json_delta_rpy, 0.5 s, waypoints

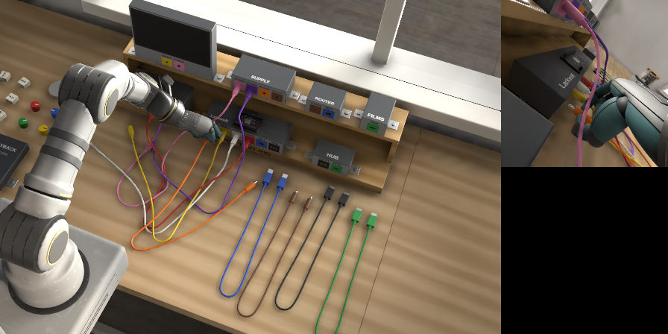R 553 -100 818, 16 -20 -97, 2 -98 21, 1, tips 15 29 91, 16 47 93, 6 37 53. Base. Camera -333 -520 2160, 53 19 -83, 39 -92 4

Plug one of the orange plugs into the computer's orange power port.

{"arm": {"position": {"x": 11.8, "y": 1.3, "z": 0.2}, "grip": 0.00, "thumb": {"thumb_x": 2.5, "thumb_y": 20.8, "thumb_z": -13.3}, "index": {"index_x": 4.3, "index_y": -20.0, "index_z": -15.3}, "middle": {"middle_x": 0.0, "middle_y": 0.0, "middle_z": 0.8}}}
